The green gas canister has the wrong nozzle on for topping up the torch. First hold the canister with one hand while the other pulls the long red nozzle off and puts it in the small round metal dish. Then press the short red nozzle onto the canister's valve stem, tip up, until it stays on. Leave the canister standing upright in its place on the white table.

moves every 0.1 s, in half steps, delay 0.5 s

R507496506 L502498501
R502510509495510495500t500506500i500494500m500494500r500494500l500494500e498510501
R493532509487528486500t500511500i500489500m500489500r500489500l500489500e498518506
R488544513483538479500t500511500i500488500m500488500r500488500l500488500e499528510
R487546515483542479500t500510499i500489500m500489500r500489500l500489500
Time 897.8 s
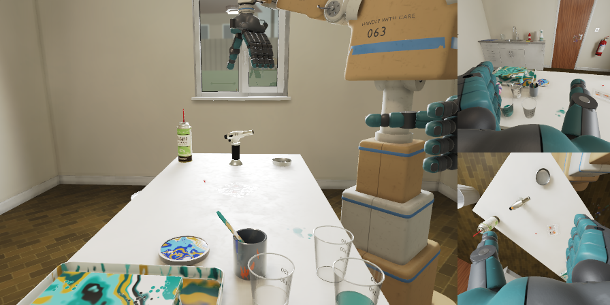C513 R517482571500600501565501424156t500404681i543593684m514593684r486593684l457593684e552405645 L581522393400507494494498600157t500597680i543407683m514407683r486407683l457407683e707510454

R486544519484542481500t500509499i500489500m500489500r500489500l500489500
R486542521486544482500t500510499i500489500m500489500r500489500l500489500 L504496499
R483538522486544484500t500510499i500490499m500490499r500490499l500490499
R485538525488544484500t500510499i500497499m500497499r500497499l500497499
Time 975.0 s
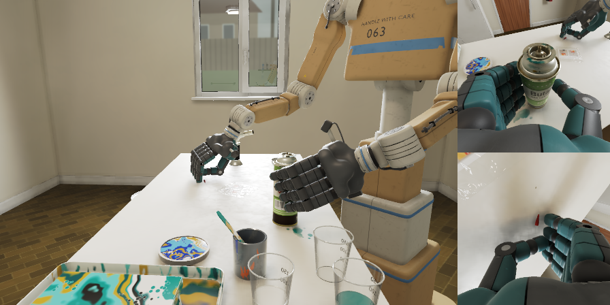C513 R475587538444583494425447461000t500515662i543531684m514531684r486531684l457531684e578514591 L540566442422547542548500588059t500552680i543468683m514467683r486468683l457468683e655507460

hold
hold
Ri500499500m500499500r500499500l500499500
R502496499499502502500
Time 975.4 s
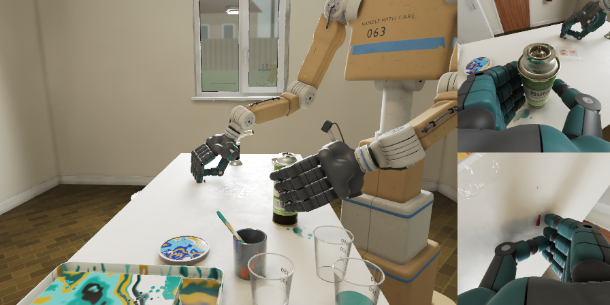C513 R475588539444583494425447461000t500515662i543532684m514532684r486532684l457532684e578514591 L540566442422547542548500588059t500552680i543468683m514467683r486468683l457468683e655507460

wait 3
R502496501
hold
Ri500500499m500500499r500500499l500500499
hold
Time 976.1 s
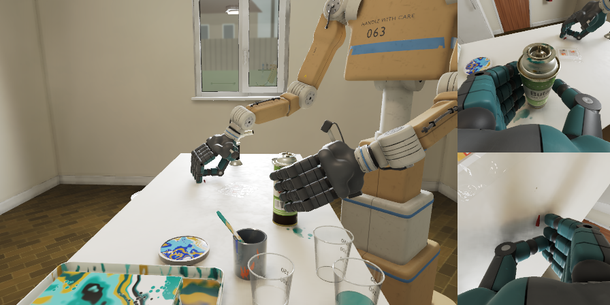C513 R475588538444582494425446462000t500515662i543532684m514532684r486532684l457532684e578514590 L540566442422547542548500588059t500552680i543468683m514467683r486468683l457468683e655507460

hold
R502498501
Ri500500501m500500501r500500501l500500501
hold
Ri500500502m500500502r500500502l500500502
hold
Ri500500501m500500501r500500501l500500501
R504498501
R512496503i500500499m500500499r500500499l500500499
R517494505502498499500i500500498m500500498r500500498l500500498
R513492506502486501500i500501498m500501498r500501498l500501498
R502494507500474500500i500500498m500500498r500500498l500500498
R496496507500466500500i500500499m500500499r500500499l500500499
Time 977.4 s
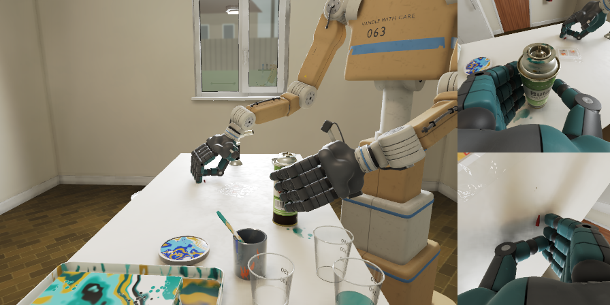C513 R475588538443582494425446462000t500515662i543532685m514532685r486532685l457532685e578514591 L540566442422547542548500588059t500552680i543468683m514467683r486468683l457468683e655507460

R496498507500464500500i500499501m500499501r500499501l500499501
R496496507500464500500i500500501m500500501r500500501l500500501
R495494505498464499500
R495496503498464499500
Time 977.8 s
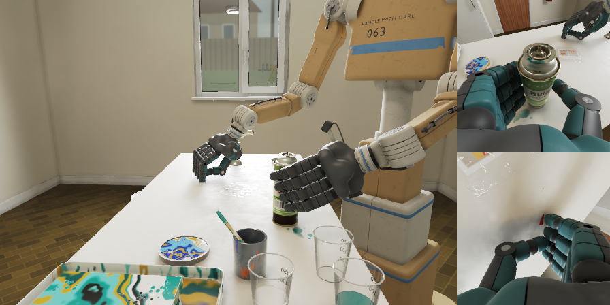C513 R477587539444582491428446456000t500515662i543532683m514532683r486532683l457532683e580515593 L540566442422547542548500588059t500552680i543468683m514467683r486468683l457468683e655507460

R495496505498466499500
R493494504498466499500
R493494502500464500500
R493494502500464500500
